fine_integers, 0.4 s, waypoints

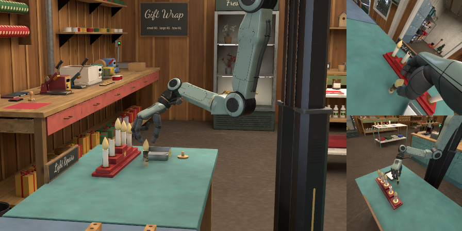R 462 -276 118, 9 10 -99, 99 8 10, 37, tips 19 28 148, 31 84 150, 8 84 150, -14 48 79. Camera 703 1741 567, -17 -97 -17, -98 17 0
46158,-27617,11820,21187,23082,2126,3681,1947,2821,14848,3062,8408,14968,816,8416,14994,-1359,4814,7935

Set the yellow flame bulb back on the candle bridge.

46396,-27310,9112,21087,22977,1745,3678,1963,2806,14845,3060,8421,14966,813,8430,14991,-1360,4806,7935
